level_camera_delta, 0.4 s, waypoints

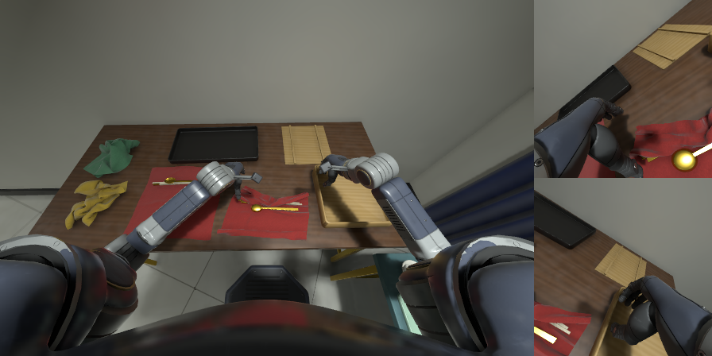R 207 543 351, -15 99 0, 0 0 100, 39, tips 15 20 125, 21 73 125, 4 74 125, -13 74 122, -27 76 110. L -103 587 352, 5 100 -1, -3 -1 -100, 96, tips 15 10 123, 21 -102 126, 4 -105 125, -13 -104 122, -28 -102 104. Base. Head 0 57. Camera 673, 0 84 54, 100 0 0

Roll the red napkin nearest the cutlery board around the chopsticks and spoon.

R476509497501496496493t500503500i500497500m500497500r500497500l500497500 L504510497491513502490t500492501i500505500m500508500r500507500l501507503 B500500500
